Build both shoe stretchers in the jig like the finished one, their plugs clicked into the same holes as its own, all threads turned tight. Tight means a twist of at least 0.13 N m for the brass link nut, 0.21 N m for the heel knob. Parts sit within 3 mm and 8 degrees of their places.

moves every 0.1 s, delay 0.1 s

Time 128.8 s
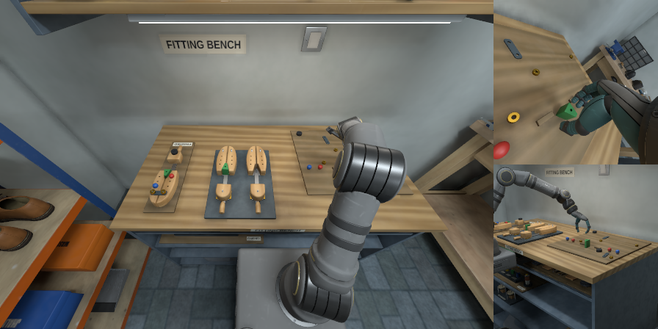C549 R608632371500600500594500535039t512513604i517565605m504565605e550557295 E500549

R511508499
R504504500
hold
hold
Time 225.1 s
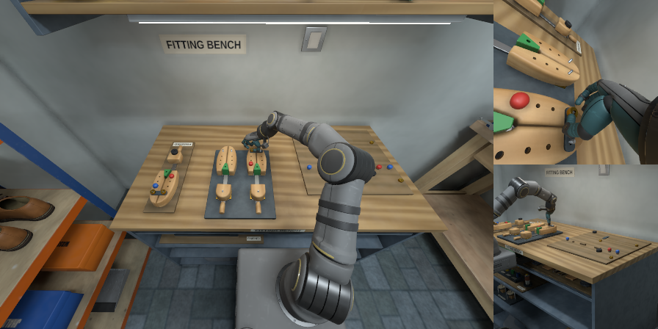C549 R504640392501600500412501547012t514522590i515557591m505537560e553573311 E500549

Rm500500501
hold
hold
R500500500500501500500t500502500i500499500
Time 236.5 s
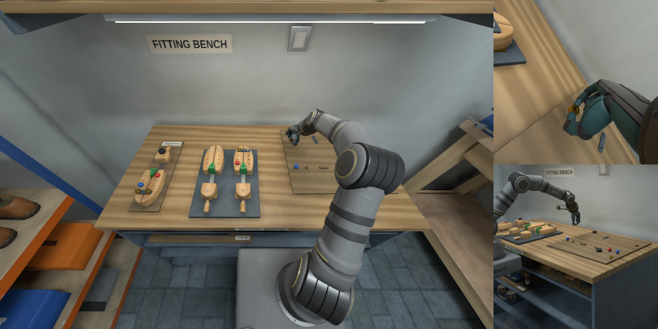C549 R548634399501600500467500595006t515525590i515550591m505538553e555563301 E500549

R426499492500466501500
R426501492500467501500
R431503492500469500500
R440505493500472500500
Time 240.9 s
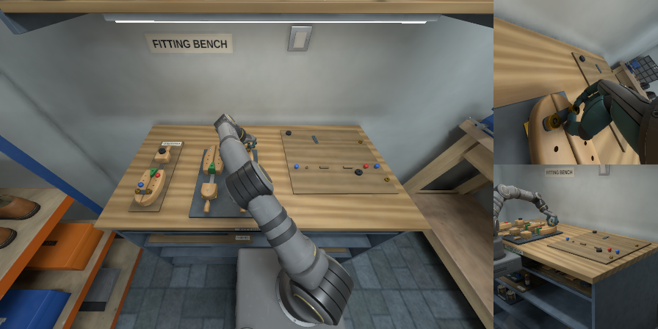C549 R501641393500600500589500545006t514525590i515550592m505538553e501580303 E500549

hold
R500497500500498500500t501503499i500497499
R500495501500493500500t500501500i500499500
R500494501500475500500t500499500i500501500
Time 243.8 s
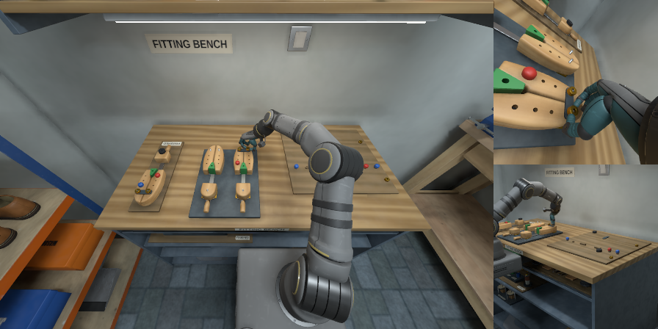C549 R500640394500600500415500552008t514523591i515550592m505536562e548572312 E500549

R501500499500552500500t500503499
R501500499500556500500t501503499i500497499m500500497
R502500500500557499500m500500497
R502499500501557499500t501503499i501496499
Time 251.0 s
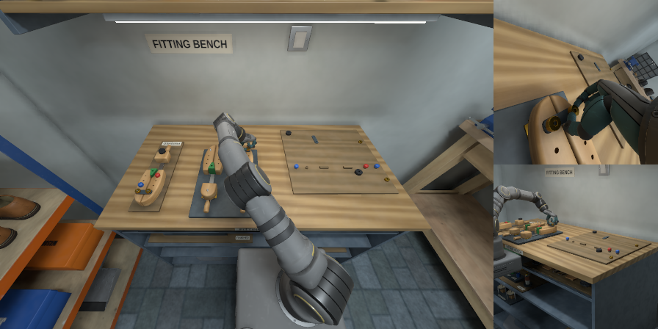C549 R501640393500600500590500544006t514525591i515550592m505538553e500582304 E500549

R500499499500498500500t500502499i500498499
R500498500500493500500t500499500i500501500
R500497500500474500500t500498500i500501500
R501497501500454500500t500498500i500502500
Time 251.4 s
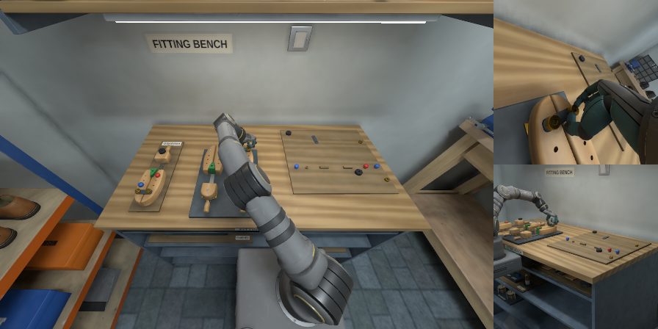C549 R501640393500600500587500549007t514524591i515552592m505538553e500581303 E500549

R501497500499440500500t500497500i500502500
R501499500499436500500i500503499
R500500501500437501500i500503500m500500501
R500500501500439501500t500501500i499503500m500499504
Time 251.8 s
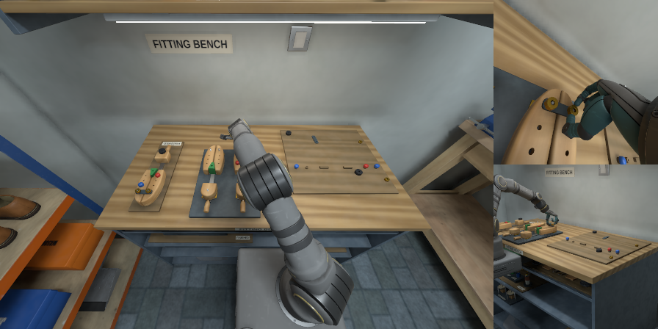C549 R501640393500600498532501595012t514521591i515554592m505538553e507566296 E500549

R500499502501441501500t500501500m500499506
R501498502501442501500m500499506
R500497503500440501500m500500505
R500496502500438502500
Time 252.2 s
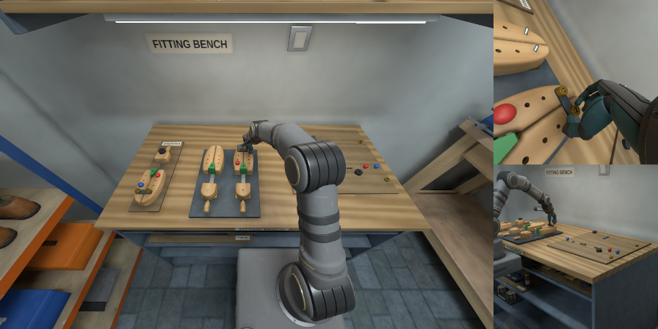C549 R500641393502600499459501591012t514522591i514557592m505536559e530561301 E500549

R501497502500446503500m500500502
R502500502500461503500m500500501
R502502501500478502500
R501502500499490501500
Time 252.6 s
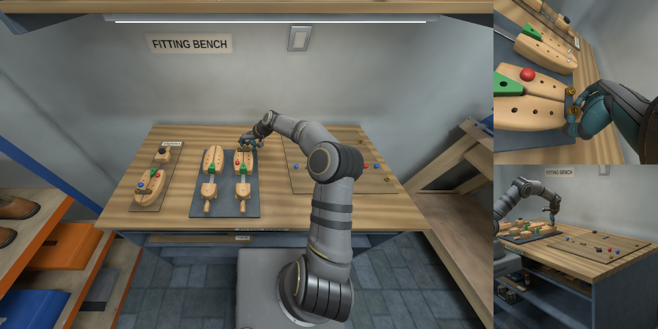C549 R500640394501600500414501551012t514522591i514557592m505536562e546570310 E500549

hold
hold
hold
Rt500503500i500496500
R500499501500501500500t501505500i501495500
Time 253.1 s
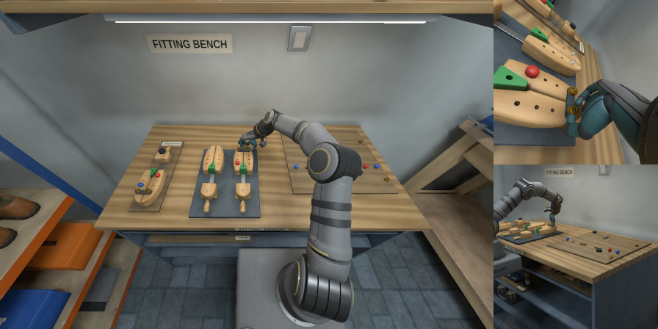C549 R500641393500600500411500546012t514522591i514557592m505536562e547573312 E500549

Ri501494500
R500499500500502500500t500498500i501494500
R500500500500503500500t500498499i501494499
R500500500500508500500t500501499i500499499
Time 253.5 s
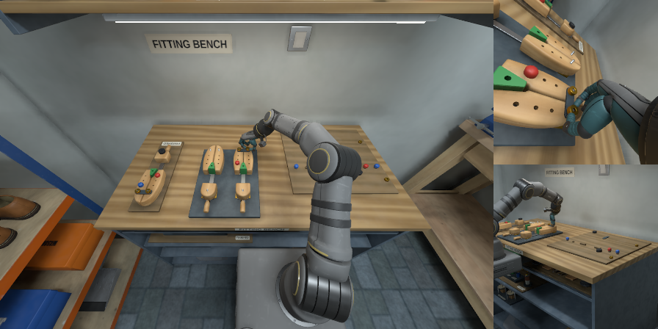C549 R500640394500600500412500548007t514523591i515550593m505536562e547572312 E500549

R501500500500523500500t500505498i500498498m500500499
R502500499500540500500t500506498i500497498m500500497
R502500499500552499500t501504498i501498498
R501501499500556499500i501497498m500500497
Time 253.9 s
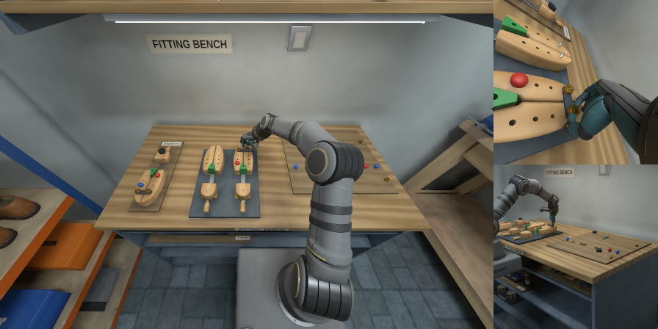C549 R500641394500600499433501574006t514525590i515550592m505536560e544567308 E500549

R501500499500557500500i501495498m500500497
R501499499501557500500t501504499
R501499499501557500500i501494497m500500497
R500498499501557499500t501504498i501493497
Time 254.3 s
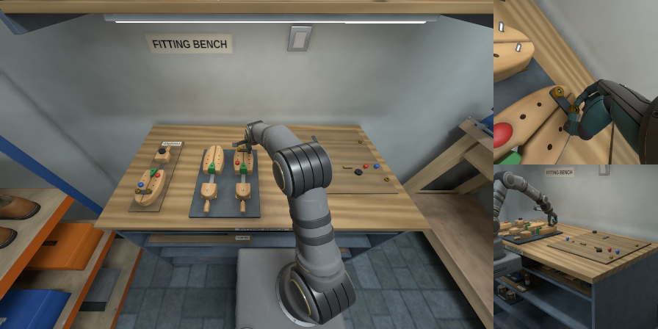C549 R501641393499600498497502600006t515525590i515551592m505536557e523561299 E500549

R500498499501557498500m500500498
R500498499501557498500m500500498
R500498499501557498500
R499499499500554499500
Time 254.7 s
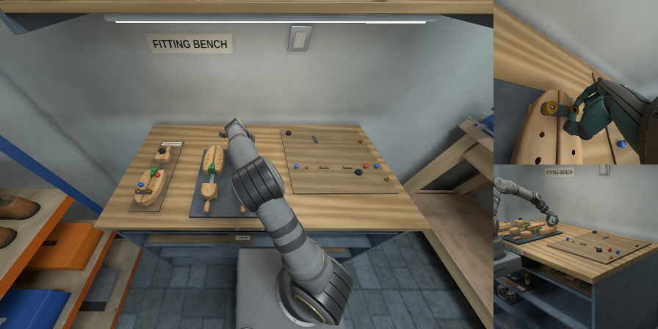C549 R501641393499600499564501577006t515525590i515551592m505536554e504569297 E500549

R499499499500537499500m500501499
R499500499500518499500
hold
hold
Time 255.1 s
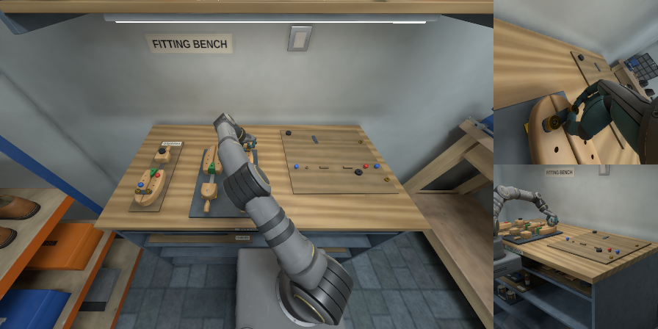C549 R501641393500600501590500544006t515525590i515551592m505537553e499581303 E500549

hold
R500498500499498500500t500502499i500496498
R500497500499493500500t499500500i500499500
R500497501499475500500t500499500i500501500
R500497501500454500500t500498500i500502500
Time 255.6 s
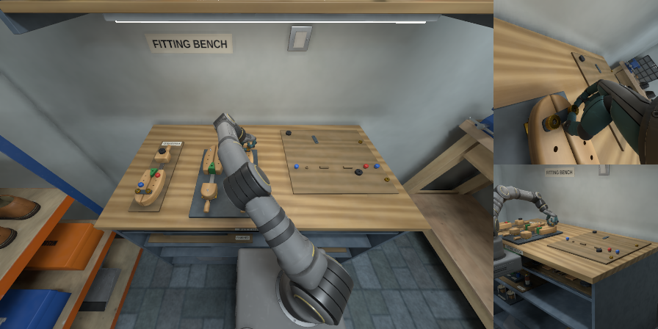C549 R501640393500600500587500549007t514525590i515551592m505537553e499581303 E500549

R501498501500440500500t500497500i500502500
R501499500500436501500t500497500i500503500
R501500501500437501500
R500500501500439501500t500501500i500503499m500499503
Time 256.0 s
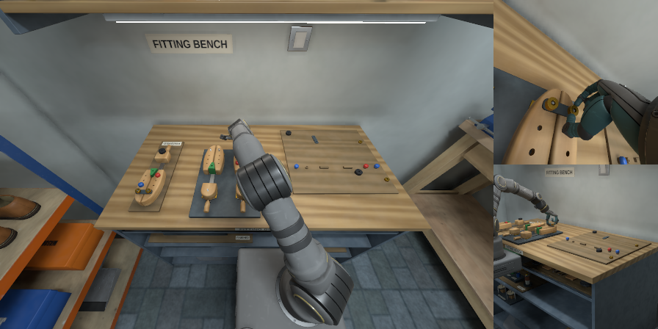C549 R501640393500600499533501595011t514522590i515554592m505537553e507567296 E500549

R500499501500441500500t500501500m500499506
R500498502500441501500m500499506
R500497502500440501500m500500505
R500496503500438502500m500500504
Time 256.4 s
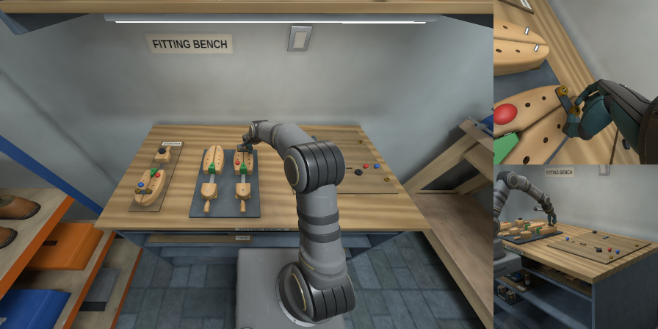C549 R500641393502600499459502591011t514523590i515557592m505536559e529561301 E500549

R501497503500446503500
R502500502500461503500
R502503501500478502500
R501502500500490501500
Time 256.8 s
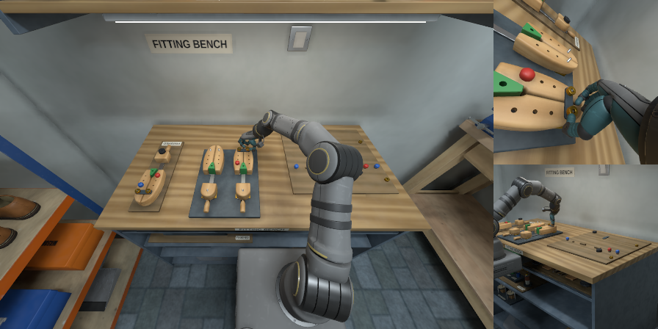C549 R500640394501600500414501551011t514522590i515557591m505536562e546570310 E500549

hold
hold
hold
Rt500505500i500495500
R500500500499501500500
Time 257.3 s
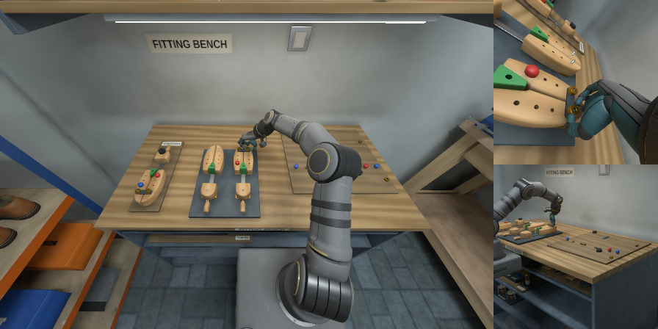C549 R500641394500600500411500546011t514523590i515557591m505536562e547572312 E500549

Rt500499500i500495500
R500499500500502500500t500498500i500495500
R500499500500503500500t500499500i500499500
R501499500500508500500t500504499i500498499
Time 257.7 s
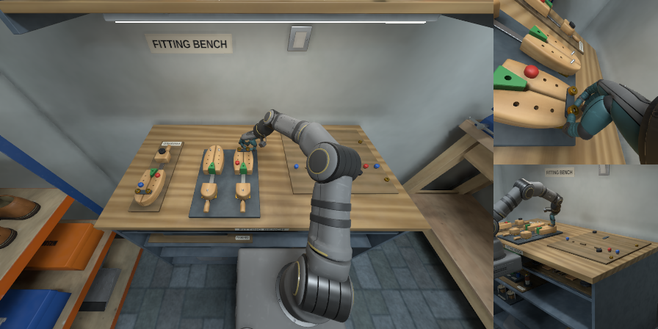C549 R500641394500600500412500548008t514522591i515551592m505536562e547572312 E500549

R501500500500523500500t501507497i501497497m500500498
R501500500500540500500t501507497i501495497m500500497
R501500499500552500500
R500500498500556500500t501507498i501495498m500500497
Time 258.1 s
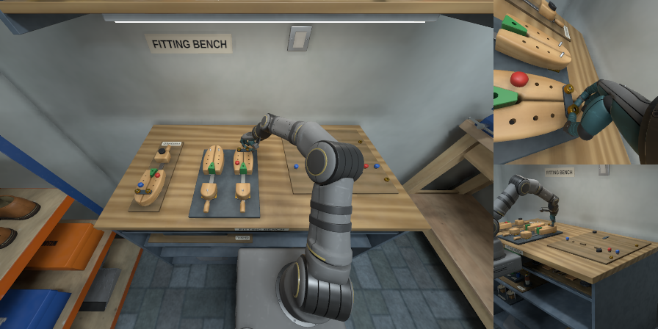C549 R500641394500600499433501574006t514525590i515550591m506536560e543567308 E500549

R501500499500557500500
R501500499501557499500i501494498m500500497
R501499499501557499500
R500498499501557499500
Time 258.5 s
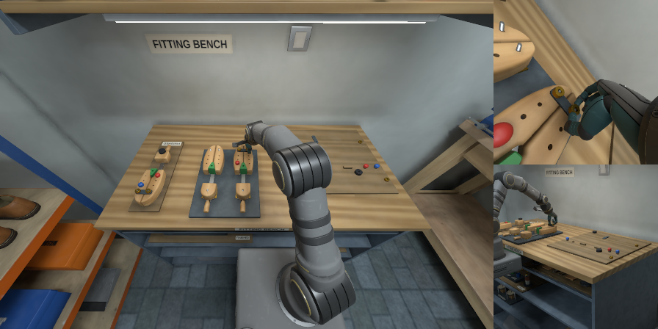C549 R501641393500600498497502600005t514526590i515551591m506536557e523561299 E500549

R500498500501558499500t502505498m500500498
R500498500501558498500
R500498499501557498500
R500498499501553499500m500501498
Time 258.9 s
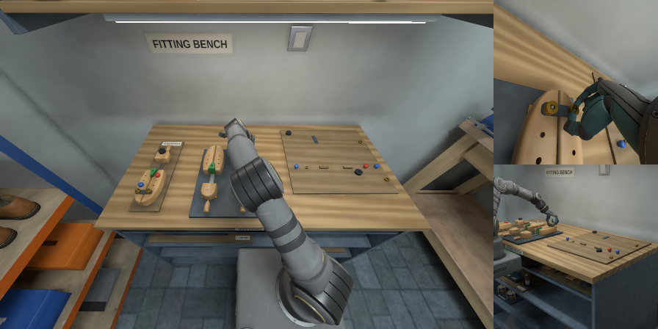C549 R501641393499600499564501577005t514525590i515551592m506536554e504570297 E500549

R499499499500537499500
Rt501507498i501493497
hold
R500500499500501500500
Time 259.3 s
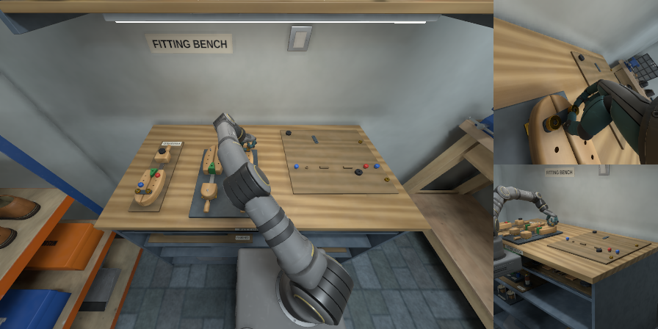C549 R501641393500600500589500545006t514526590i515551592m506537553e499582304 E500549

hold
hold
R500499500500498500500t501505498i501494497
R500497500500493500500t500502499i500498499
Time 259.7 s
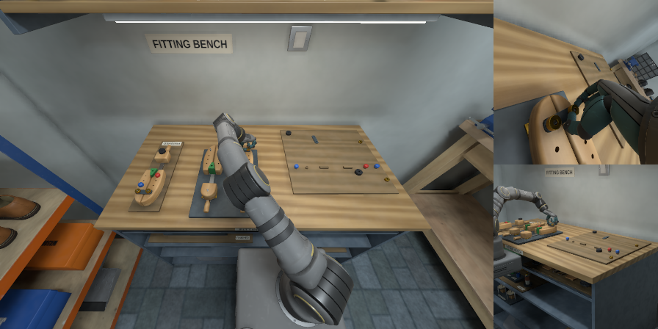C549 R501641393500600500590500544005t515526591i515551592m506537553e499582304 E500549

R501497501500475500500t500499500i500501500
R501497501500455500500t500498500i500501500
R501497501500440500500t500498500i500502500
R501499500500436501500t500497500i500502500
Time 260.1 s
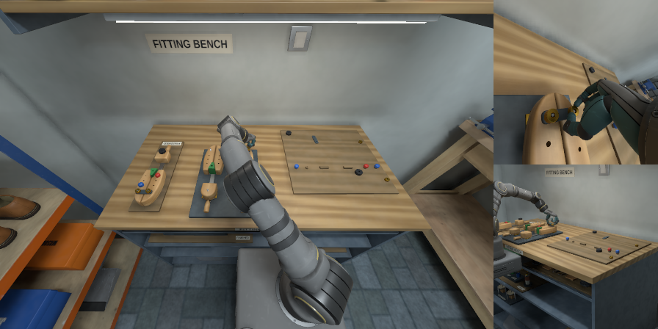C549 R501640393500600500568500574008t515524591i515553592m506537553e501575299 E500549

R501500501500437501500t499497500i499503500
R501500501500439501500t500498500i500503499m500499503
R501498501500441500500t499500500m500499506
R501497502500441501500t500501500m500499507
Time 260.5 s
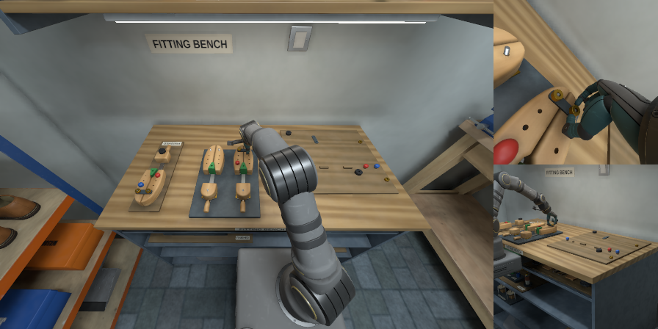C549 R500641393501600499495501600012t514522591i514556592m506537554e517562297 E500549

R500497502500440501500m500500505
R500496502500438502500m500501504
R501497502500446503500
R502500502500461503500
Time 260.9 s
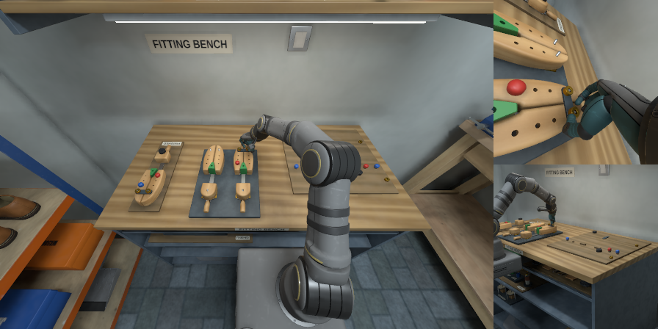C549 R500640393502600500428502569011t514522591i515557591m506537561e540565306 E500549

R502503501500478502500
R501502500500490501500
hold
R501500500
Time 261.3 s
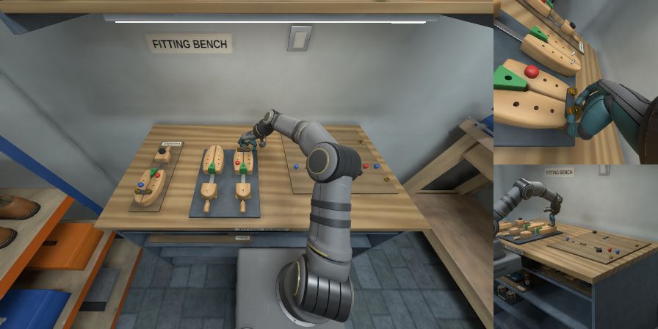C549 R500641394500600500411500546012t514522591i515557591m506537562e546572312 E500549

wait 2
Rt500505500i500495500
hold
R501499500500501500500t500501500i500495500
R500499500500502500500t500498499i500495500
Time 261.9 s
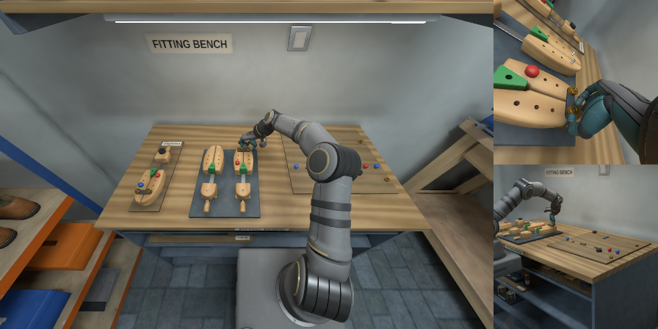C549 R500641394500600500411500546008t514525591i515553592m506537562e547572312 E500549

R500499500500503500500i500495500
R500500500500504500500t500501499i500499499
R501500500500516500500t501505499i501498498m500500498
R502500500500534500500t501508498i501496497m500500497
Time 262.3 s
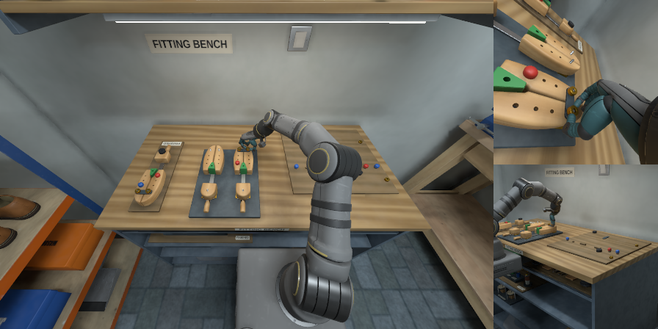C549 R500641394500600500413500549008t514523590i515550592m506537562e546572311 E500549

R501500499499549500500
R501501498500555500500t501505498m500500497
R501501499500556500500t501505498i501495497
R501500499500557500500m500500497
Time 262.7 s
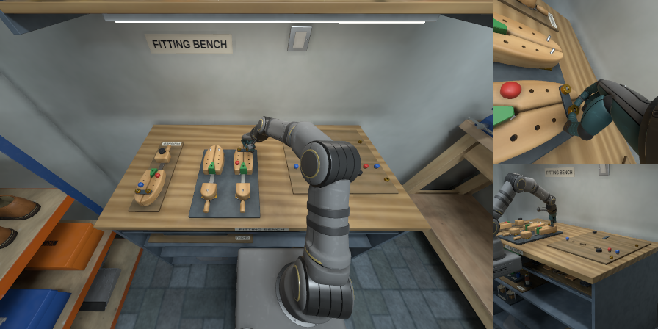C549 R500641394500600499449501586006t514525590i515551591m506537559e537563304 E500549

R501499499500557500500
R500498499501557499500m500500498e431518483
R500498499501557498500m500500498
R500498499501557498500
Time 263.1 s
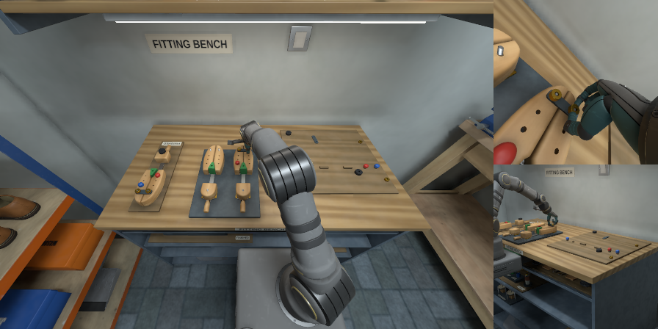C549 R501641393499600498517502599006t514526590i515551591m506537556e514563297 E500549

R500498500501557498500m500500498
R499498500501557499500
R499499499500545499500
R499500499500525499500
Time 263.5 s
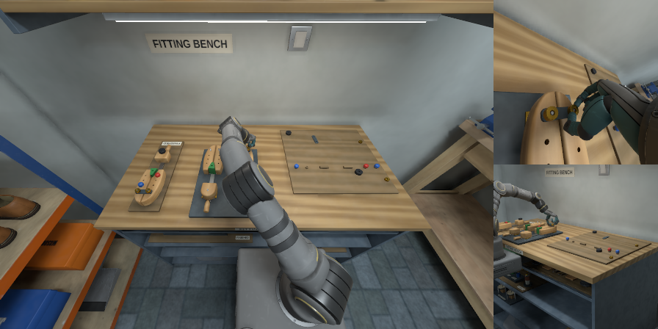C549 R501640393499600500578500563006t514525590i515551591m506537554e499577299 E500549

hold
hold
Rm500501499
R500500499499499500500t500502500i500497499
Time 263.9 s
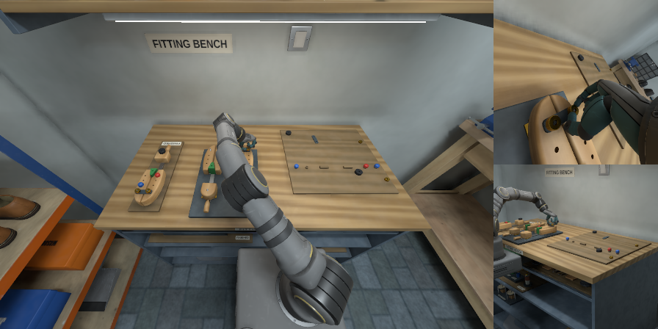C549 R501640393500600500590500544006t514526590i515551591m506537553e498583303 E500549

R500499500499494500500t500499500i500501500m500499500
R501498501499475500500m500499501
R501497501500454500500t500498500i500502500
R501498500500440501500t500497500i500502500
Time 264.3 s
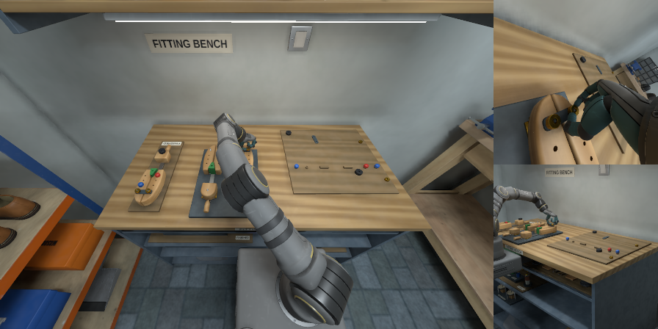C549 R501640393500600500585500553007t514525590i515552591m506537553e498580301 E500549

R501499500500436501500i500503500
R501500501500437501500t500499500i500503500m500500502
R500500501500439500500i499502500m500500505
R500498501500441500500m500499506
